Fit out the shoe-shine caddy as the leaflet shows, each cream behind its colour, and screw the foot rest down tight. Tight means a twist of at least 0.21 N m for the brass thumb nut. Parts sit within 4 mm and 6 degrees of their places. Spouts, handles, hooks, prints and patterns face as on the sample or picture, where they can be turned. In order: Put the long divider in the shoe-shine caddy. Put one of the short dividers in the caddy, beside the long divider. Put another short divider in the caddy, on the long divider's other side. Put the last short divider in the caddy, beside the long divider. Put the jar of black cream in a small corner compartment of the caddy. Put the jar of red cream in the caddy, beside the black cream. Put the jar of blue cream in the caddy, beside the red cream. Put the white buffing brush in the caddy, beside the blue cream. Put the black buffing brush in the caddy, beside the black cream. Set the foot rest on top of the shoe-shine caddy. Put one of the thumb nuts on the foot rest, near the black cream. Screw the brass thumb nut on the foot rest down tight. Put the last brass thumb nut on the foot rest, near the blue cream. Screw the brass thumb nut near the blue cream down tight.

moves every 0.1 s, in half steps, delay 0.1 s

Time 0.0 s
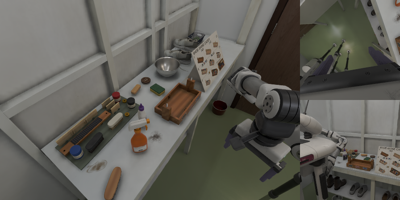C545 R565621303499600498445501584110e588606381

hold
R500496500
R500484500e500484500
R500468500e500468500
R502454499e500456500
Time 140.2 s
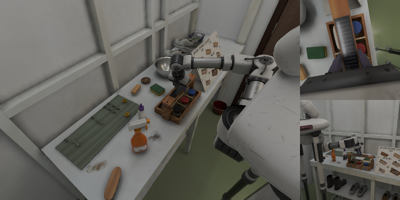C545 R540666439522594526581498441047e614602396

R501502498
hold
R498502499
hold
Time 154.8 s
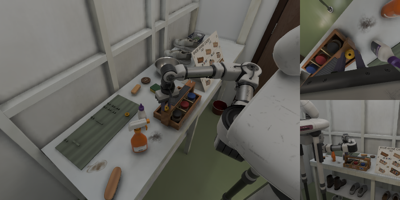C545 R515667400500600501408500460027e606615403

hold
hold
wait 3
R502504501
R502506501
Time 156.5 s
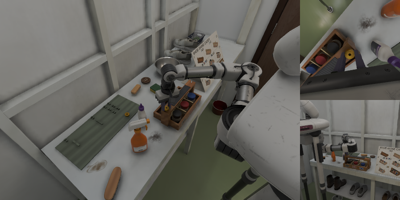C545 R515667400500600501408500460027e606615403

hold
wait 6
R501500503
R502500504498500499500
R504504505
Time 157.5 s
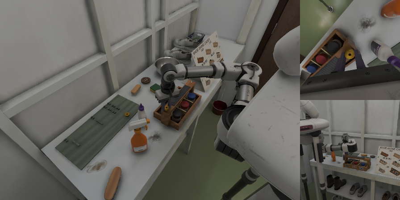C545 R515666400500600501408501460027e606615403

R500500500
R502498504
R501498503
hold
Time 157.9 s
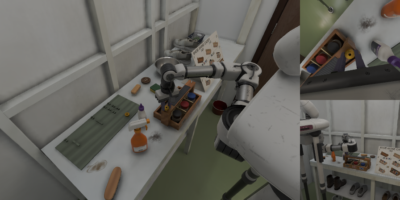C545 R516666400501600500409501460027e606615403

hold
hold
hold
hold
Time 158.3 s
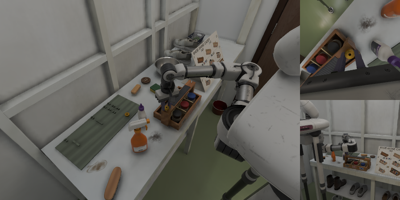C545 R516666400501600500409501460027e606615403

hold
hold
hold
R502496504
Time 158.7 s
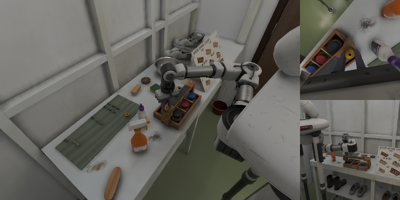C545 R516666400501600500409501460027e606615403

R502494504
hold
hold
hold
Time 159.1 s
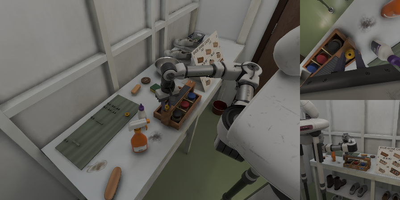C545 R516666401501600500408501460027e606614403

hold
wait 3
R498500499
R498504496
R496506495
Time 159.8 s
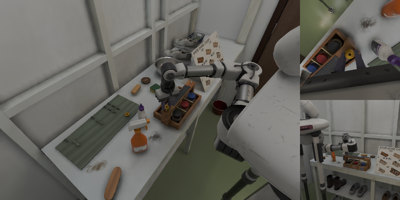C545 R516666400501600500408501460027e606614403

R500500500
R500498500
hold
hold
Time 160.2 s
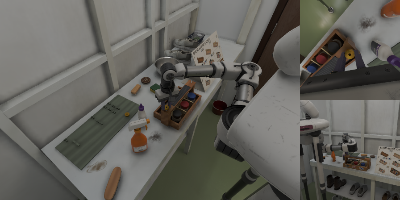C545 R515666400501600500408501460027e606614403

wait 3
R499502497
R499504497
R499506497
R501508498
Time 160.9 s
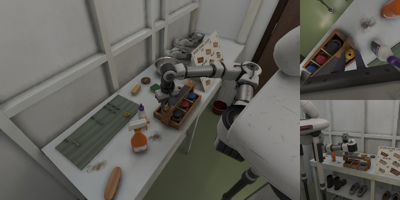C545 R515666400501600500408501460027e606614403

hold
R500500500500500500500
hold
hold
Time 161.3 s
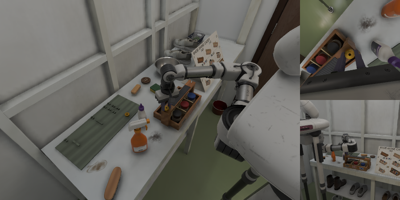C545 R515667400501600501408501460027e606615403

hold
hold
hold
hold
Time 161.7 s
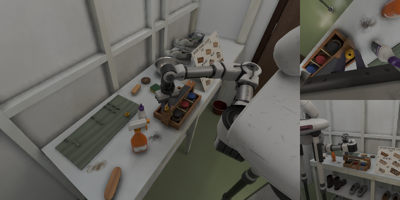C545 R515667400501600501408501460027e606615403

hold
hold
hold
hold
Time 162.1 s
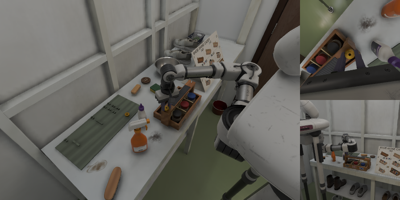C545 R515667400501600501408501460027e606615403

hold
hold
hold
hold
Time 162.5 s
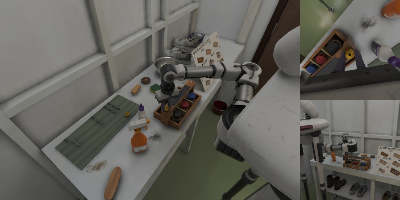C545 R515667400501600501408501460027e606615403

hold
hold
hold
R501500498500514500500
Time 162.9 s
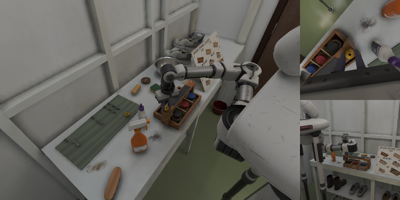C545 R515667400501600501408501460027e606615403

R501500498500534500500
R501500498500564500500
R500500500500592500500
R498500499500606500500
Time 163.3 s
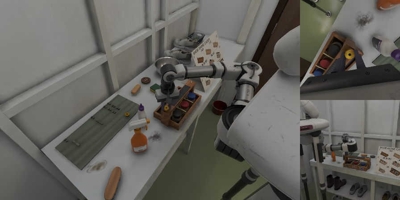C545 R516667400501600501403501476027e606613403

R498500499502608501500
R498500499502608501500
R498500499500608500500
R497500501502608501500
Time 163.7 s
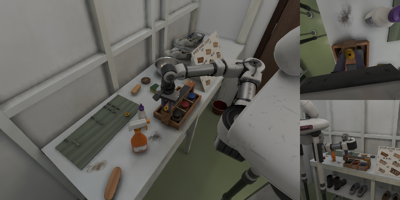C545 R516667400501600501414501551027e606608402

R497500501502608501500
R497500501502608501500
R496500502502608501500
R496500502502608501500
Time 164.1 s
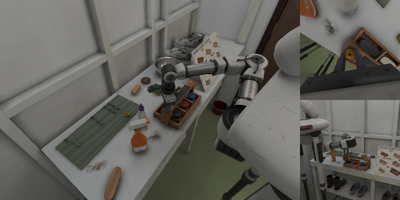C545 R516667399501600500486500599027e606603400

R496500502502608501500
R499500502502608501500
R498500503503608499500
R500500504503608499500e498492499
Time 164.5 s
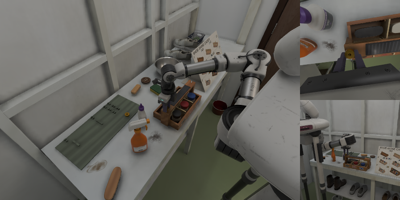C545 R516667399501600500561500579027e606596399

R500500504503608499500e502510504
R501500503503610499500
R502500504503610499500e498498499
R502500504503608499500e502506501
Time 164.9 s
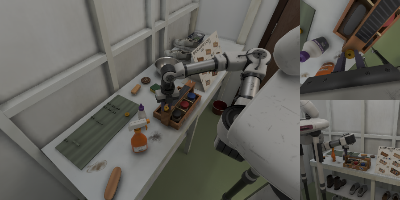C545 R515667399501600500599499512027e605595398

R502500504501608498500
R502500504501608498500
R505500503501606498512e499484494
R505500503501586498500
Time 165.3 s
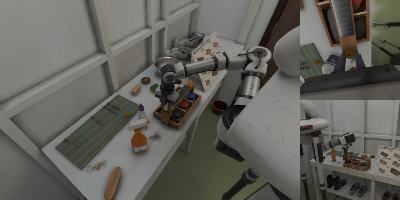C545 R515667399500600500584500445027e605593398

R503500502501562498500e499490497
R503500502501534498500
hold
hold
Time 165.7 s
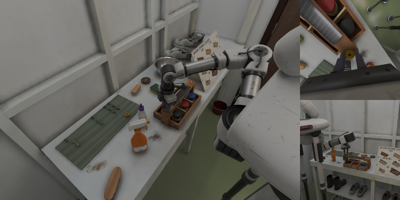C545 R515667399501600500540500408036e604592398

hold
hold
hold
R500500500500486500500
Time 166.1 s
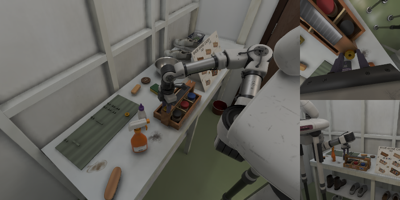C545 R516667399501600501539500408039e604591397

R500500500500466500500
R500500500500434500500
R500500500500406500500
R500500500500394500500e505538510
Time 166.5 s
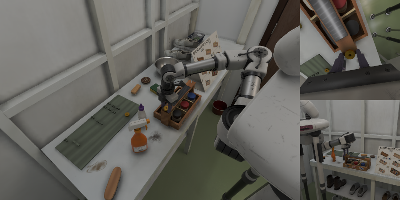C545 R515667399501600501569500427039e605593398

R500500500500390500500
R500500500500390500500
R502500501501390498500
R500502500501390498500
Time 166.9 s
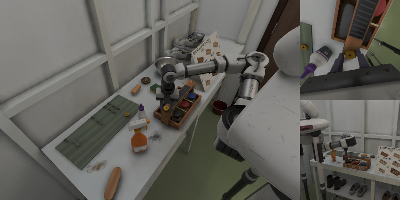C545 R516667399501600501600499500039e606601400

R500500500500390500500
R499500502498390499500e500530507
R502500501498390499500
R500500500500390500500
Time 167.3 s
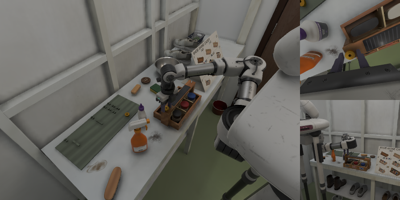C545 R516667400501600501569499573039e606606401

R500500500500392500500
R500500500500392500500
R500500500500390500500
R500500500500390500500e495524504
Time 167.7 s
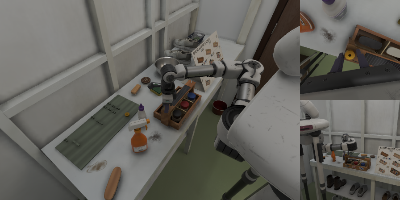C545 R516667400501600501505499600039e606611402

R500500500500390500500
R500500500500390500500
R500500500500390500500
R500500500499390497500
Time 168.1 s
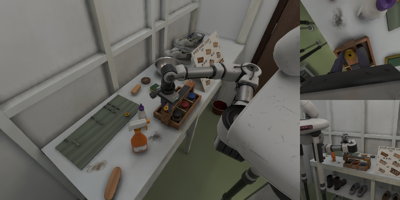C545 R516667400501600501424500565039e606616403

R500502500499390497500
R500502500500390500500e496524502
R500500500500390500500
R500500500500390500500
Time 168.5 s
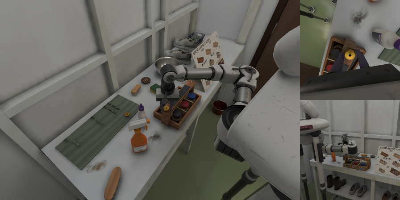C545 R516667400501600501400501499039e605620403

R499500502500392500500
R500500500498392499500e501478498
R500500500498394499461
R502498501500412500500
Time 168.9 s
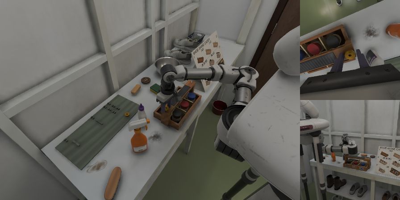C545 R516667400501600501439501421039e605620403

R500500500500436500500
R500500500500466500500
hold
R501500503501514498500
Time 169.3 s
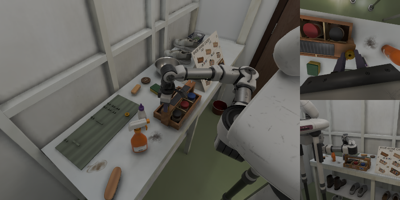C545 R516667399501600500474500403027e605621403

R501500503501536498500
R501500503502568501500
R501500503502596501500
R501500503500610500500
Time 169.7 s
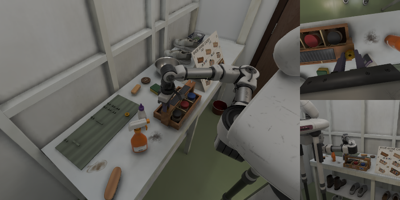C545 R516667399501600500442501418027e605619403

R501500503502612501500
R501500503503612499500
R501500503500614500500
R501500503500614500500
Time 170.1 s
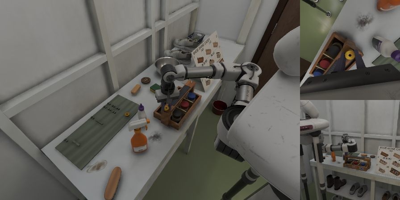C545 R516667399501600500401501486027e606615403

R501500503501614498500
R499500502503614499500
R499500502502614501500
R499500502500612500500
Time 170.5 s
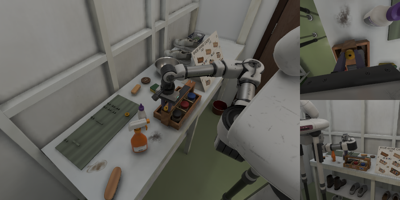C545 R516667399501600500423500563027e606610402

R501500503500612500500
R499500502502614501500
R499500502503614499500
R499500502500614500500e498478496
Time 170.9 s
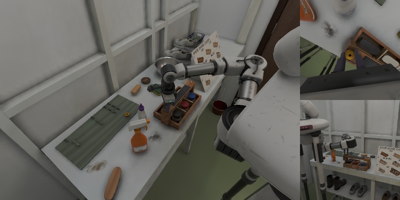C545 R516667399501600500494500600027e606605401

R499500502502612501500
R501500503503612499500
R501502503500612500500
R501502503502612501500
